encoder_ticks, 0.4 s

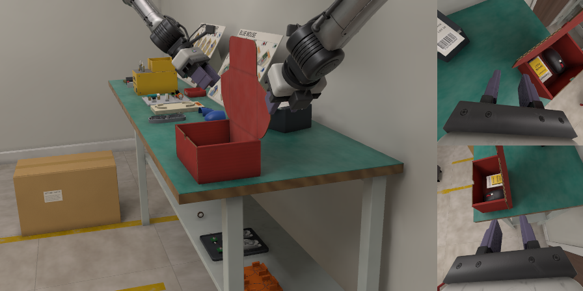R joints 14 74 -115 120 -106 -18 -72, 7 -248 194, 10 76 -64, 99 -13 0, 36. L joints -39 56 -57 122 -67 -24 -106, 33 176 175, 46 -57 -68, -77 -64 2, 36. Torso joints 621. Base. Camera -491 -1083 395, 38 88 -28, 91 -40 -3
2203,2890,744,3416,840,1844,1228,36,1607,2689,1394,3431,1280,1770,839,36,621,0,0,2048

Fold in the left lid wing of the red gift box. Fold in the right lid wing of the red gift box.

2203,2890,744,3416,841,1845,1228,36,1793,2788,1277,3449,1449,1898,681,36,621,0,0,2048
